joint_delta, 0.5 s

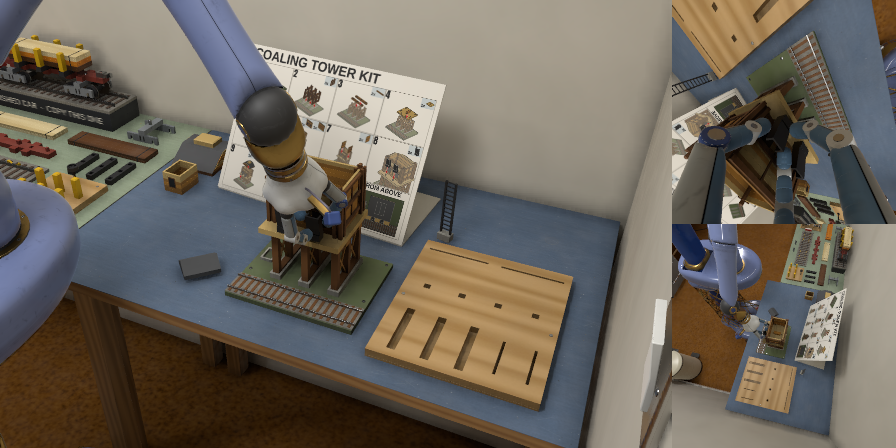R joints 38 36 -30 117 73 42 115, 354 -366 145, 44 -1 -90, -46 86 -24, 29, tips 0 -26 146, 14 8 146, -22 13 146. Torso joints 572. Base. Camera -429 -750 733, 76 33 -56, 41 -91 1

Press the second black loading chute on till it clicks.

R486453468509442521544516t500493500i515508501m493504500 B500500500
